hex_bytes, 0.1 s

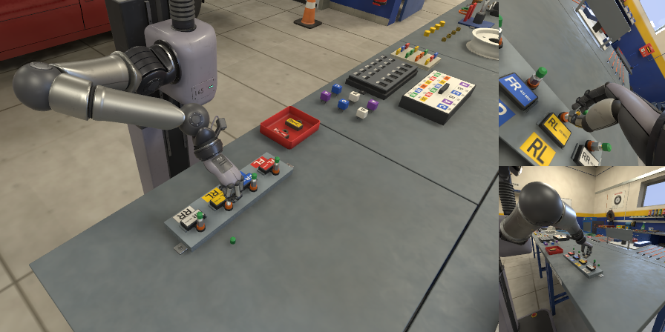R -18 606 558, 1 100 0, 76 0 -65, 8, tips 13 26 105, 20 45 104, 5 47 105, -8 35 49. Base. Camera 1524, 3 68 74, 100 -4 0

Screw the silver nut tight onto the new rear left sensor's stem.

7FD800825800800800FFF800800800800800800800800800800800800800800800
